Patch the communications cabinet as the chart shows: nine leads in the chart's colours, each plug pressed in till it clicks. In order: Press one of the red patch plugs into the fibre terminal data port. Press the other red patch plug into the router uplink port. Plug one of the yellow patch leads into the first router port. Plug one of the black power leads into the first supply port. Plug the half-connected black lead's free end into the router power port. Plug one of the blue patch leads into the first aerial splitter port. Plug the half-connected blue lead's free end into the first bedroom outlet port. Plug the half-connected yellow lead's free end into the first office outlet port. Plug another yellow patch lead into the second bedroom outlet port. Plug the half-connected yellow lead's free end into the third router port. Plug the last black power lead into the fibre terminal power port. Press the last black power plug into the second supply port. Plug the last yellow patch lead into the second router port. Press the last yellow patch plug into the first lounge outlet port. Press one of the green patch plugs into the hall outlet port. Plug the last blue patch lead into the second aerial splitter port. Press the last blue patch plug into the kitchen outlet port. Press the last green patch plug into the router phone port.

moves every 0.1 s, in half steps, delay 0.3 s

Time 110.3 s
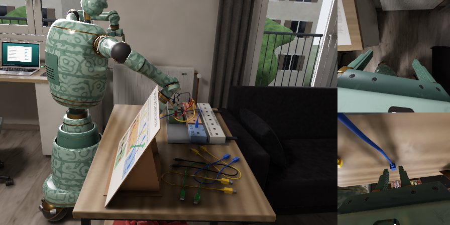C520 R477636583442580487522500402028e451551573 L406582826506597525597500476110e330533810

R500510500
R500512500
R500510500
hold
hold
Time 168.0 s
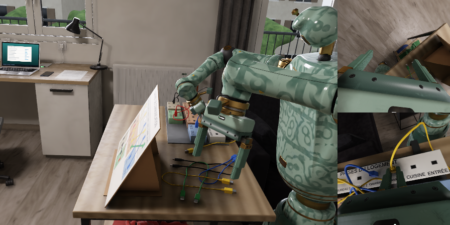C520 R560629576566575503503501400014e577554610 L531583401479597484439500579110e600533366

hold
R499496498
R499498498500500500510
R499500498
R497498500
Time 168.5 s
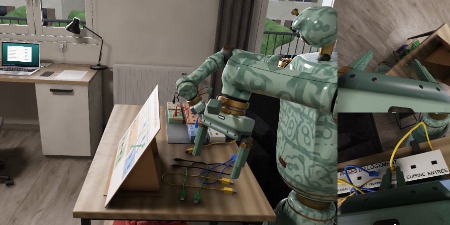C520 R560629576565576503503501400014e577554611 L531582401479597484439500579110e600533365

R490480501
R482458500
R476438500
R475422498
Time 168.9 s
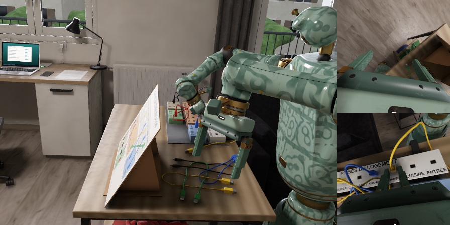C520 R558627575565576503503501400024e577553610 L530582401479597484439500579110e600533365

R483412499
R492412499
R496420501
R497434500
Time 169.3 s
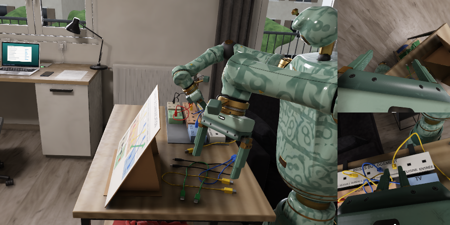C520 R553611575565576503503501400024e577545609 L530582400480597484439500579110e600533366

R499462498
R500486500
hold
hold
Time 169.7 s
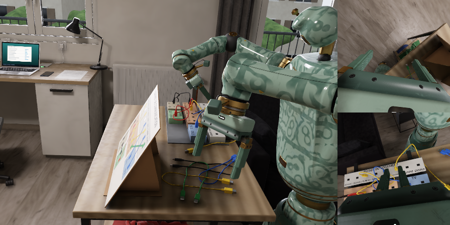C520 R552597575565576503502501400024e578537608 L531582400479597484439500579110e600533366

hold
R502502499497498500500
R500504494493496501500
R498508489489492502500e500502500
R498512483483486505500e499500498
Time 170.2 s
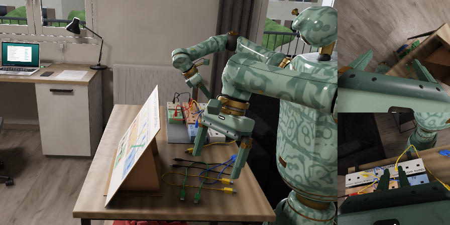C520 R552597575565576503503501400024e578537608 L531582401479597484439500579110e600533366

R499516474477482507500e497506500
R498520464470480508500e498508501
R497522457464478510500e498508501
R496524447458476513500e500510503
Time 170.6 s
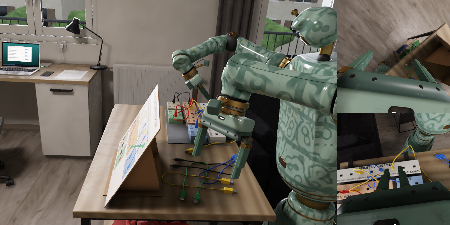C520 R551600571563578499513488402024e577538607 L530582400479597485439500579110e600533366

R496524435452474515500e497516503
R497520423448474519500e497516503
R496516413442478522500e498518504
R496508405438480523500e498520504
